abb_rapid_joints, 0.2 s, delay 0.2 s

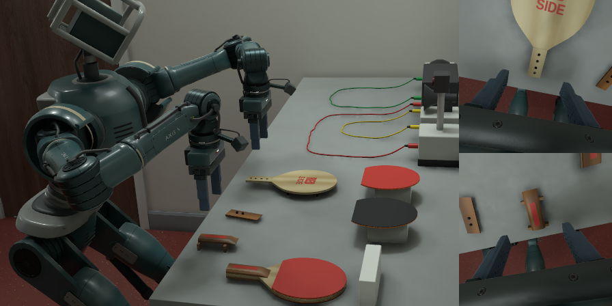R joints 95 54 -77 115 100 -105 62, 399 -220 122, 0 0 -100, 1 -100 0, 75. L joints 106 36 -89 105 -75 97 -110, 421 124 133, 0 1 -100, 1 -100 -1, 75. Torso joints 233. Base. Camera 871 -1484 723, -30 89 -35, 95 29 -7
T_ROB_R: MoveAbsJ [95.5,53.8,-76.8,114.5,100.3,-104.6,61.9], vmax, fine, tool0;
T_ROB_R: g_MoveTo 75.0;
T_ROB_L: MoveAbsJ [105.9,36.0,-88.8,105.1,-74.8,97.3,-109.5], vmax, fine, tool0;
T_ROB_L: g_MoveTo 75.0;
Set_torso [232.6];
Set_base [0.0,0.0,0.0];

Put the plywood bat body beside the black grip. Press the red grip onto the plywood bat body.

T_ROB_R: MoveAbsJ [96.4,53.5,-76.6,114.0,101.1,-105.2,62.0], vmax, fine, tool0;
T_ROB_L: MoveAbsJ [106.6,35.9,-88.4,104.6,-74.1,97.9,-109.7], vmax, fine, tool0;
Set_torso [186.8];
